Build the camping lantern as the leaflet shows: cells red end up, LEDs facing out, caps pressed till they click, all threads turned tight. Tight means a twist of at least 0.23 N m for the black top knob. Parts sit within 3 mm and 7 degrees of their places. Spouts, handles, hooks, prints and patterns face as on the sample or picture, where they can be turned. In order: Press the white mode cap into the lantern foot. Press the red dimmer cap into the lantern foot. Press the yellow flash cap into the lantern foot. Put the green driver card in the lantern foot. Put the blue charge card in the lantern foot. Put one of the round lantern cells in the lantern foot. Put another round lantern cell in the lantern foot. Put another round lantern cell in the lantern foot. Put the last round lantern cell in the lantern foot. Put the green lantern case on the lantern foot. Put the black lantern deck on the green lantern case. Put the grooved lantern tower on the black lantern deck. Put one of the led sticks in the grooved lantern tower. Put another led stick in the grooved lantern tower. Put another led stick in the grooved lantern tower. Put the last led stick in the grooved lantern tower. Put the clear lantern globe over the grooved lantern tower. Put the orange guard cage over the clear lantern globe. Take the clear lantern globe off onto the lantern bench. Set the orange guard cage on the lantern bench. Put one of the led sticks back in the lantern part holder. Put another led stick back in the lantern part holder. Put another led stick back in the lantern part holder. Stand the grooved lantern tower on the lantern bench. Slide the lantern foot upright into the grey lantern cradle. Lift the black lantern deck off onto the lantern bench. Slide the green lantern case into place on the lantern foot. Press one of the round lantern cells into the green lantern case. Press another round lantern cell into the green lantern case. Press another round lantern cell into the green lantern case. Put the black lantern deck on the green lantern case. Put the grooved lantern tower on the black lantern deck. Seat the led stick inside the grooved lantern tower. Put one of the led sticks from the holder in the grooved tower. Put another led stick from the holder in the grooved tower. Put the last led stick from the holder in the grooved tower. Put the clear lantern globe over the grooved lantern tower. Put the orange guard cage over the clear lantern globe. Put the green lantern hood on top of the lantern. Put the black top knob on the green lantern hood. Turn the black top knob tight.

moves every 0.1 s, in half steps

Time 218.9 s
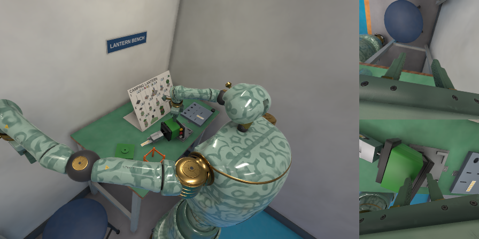C542 R531700464512599508526490596032e597648473 L388670350500600500418500557054e455628323

R455502458499568504500e453488481
R453504459499568506500
R453506457499570506500
R451504459499570506500
R451506459501570506500
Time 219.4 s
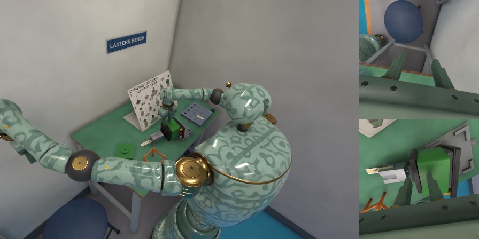C542 R517701453509600499580493560032e584645467 L388670350500600500418500557054e455628323

R453508459501568506500
R451510459501570506500
R451512461501570506500
R453512461503568506500
R453514461503568504500e462506465
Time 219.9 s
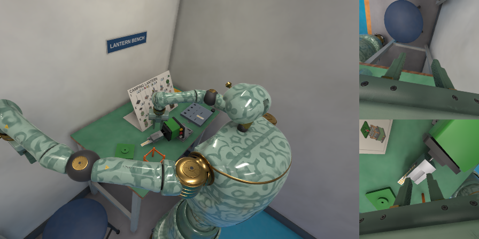C542 R504705443503600497600497499032e574643460 L388670350500600500418500557054e455628323

R451518459503570504500
R451522461505570503500
R453528461505570503500
R455534460505566503500e457492446
R464542465504556501500e452458441
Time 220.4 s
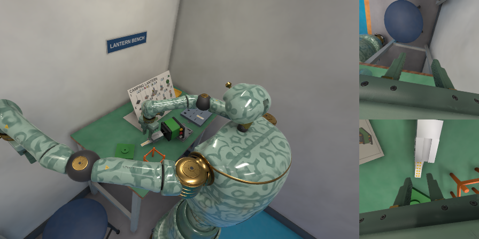C542 R491713432500600499579499439032e562644446 L388670350500600500418500557054e455628323

R472544474502548500500e451446433
R476542486502540502500e461470433
R483542493503524504500e477508453
R491540495502510502500
R498528498500504500500
